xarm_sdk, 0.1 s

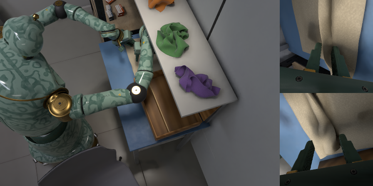R 620 -226 72, -13 6 -99, 80 -59 -14, 50. L 664 -100 36, 54 -26 -80, -57 59 -58, 20. Base. Camera 156 -701 1144, 27 29 -92, 73 -68 0
right.set_servo_cartesian([619.6, -226.5, 72.3, -171.9, 1.7, 53.9])
right.set_gripper_position(387)
left.set_servo_cartesian([663.8, -99.6, 36.3, -144.0, 9.7, -129.0])
left.set_gripper_position(158)
base.move(0.0, 0.0, 0.0)

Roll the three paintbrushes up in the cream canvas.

right.set_servo_cartesian([617.2, -225.2, 71.6, -172.9, 1.3, 54.4])
left.set_servo_cartesian([665.1, -101.8, 48.4, -143.2, 10.1, -129.1])
left.set_gripper_position(189)
